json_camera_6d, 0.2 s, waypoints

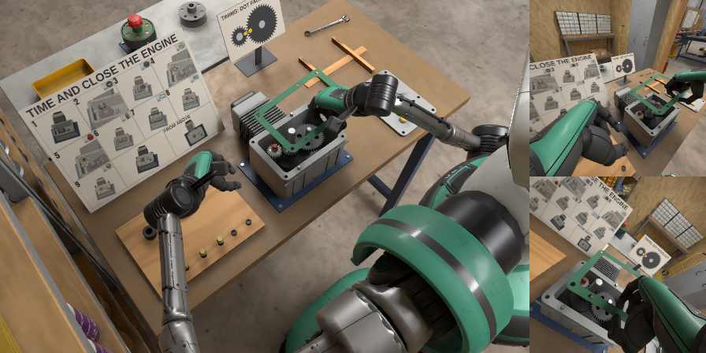R 137 -116 1055, -2 50 86, -63 -68 38, 3, tips 18 33 107, 18 58 109, 7 44 67, -10 41 60, -21 40 54. L -65 1 930, 58 23 78, 33 81 -48, 10, tips 15 -29 125, 15 -64 126, 7 -43 74, -10 -40 66, -21 -39 59. Base. Camera 1926, 0 -50 -87
{"right": {"position": [0.137, -0.116, 1.055], "rotation": [-0.775, 0.538, -0.331, -0.632, -0.676, 0.380], "gripper": 0.003, "thumb": [0.018, 0.033, 0.107], "index": [0.018, 0.058, 0.109], "middle": [0.007, 0.044, 0.067], "ring": [-0.010, 0.041, 0.060], "little": [-0.021, 0.040, 0.054]}, "left": {"position": [-0.065, 0.001, 0.930], "rotation": [0.747, -0.533, -0.397, 0.325, 0.814, -0.481], "gripper": 0.010, "thumb": [0.015, -0.029, 0.125], "index": [0.015, -0.064, 0.126], "middle": [0.007, -0.043, 0.074], "ring": [-0.010, -0.040, 0.066], "little": [-0.021, -0.039, 0.059]}, "base": [0.000, 0.000, 0.000]}

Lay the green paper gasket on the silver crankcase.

{"right": {"position": [0.128, -0.084, 1.062], "rotation": [-0.774, 0.539, -0.332, -0.633, -0.674, 0.381], "gripper": 0.000, "thumb": [0.018, 0.036, 0.105], "index": [0.019, 0.052, 0.105], "middle": [0.007, 0.044, 0.067], "ring": [-0.010, 0.041, 0.059], "little": [-0.021, 0.040, 0.054]}, "left": {"position": [-0.065, 0.001, 0.931], "rotation": [0.747, -0.533, -0.397, 0.325, 0.814, -0.481], "gripper": 0.010, "thumb": [0.015, -0.029, 0.125], "index": [0.015, -0.064, 0.126], "middle": [0.007, -0.043, 0.074], "ring": [-0.010, -0.040, 0.066], "little": [-0.021, -0.039, 0.059]}, "base": [0.000, 0.000, 0.000]}
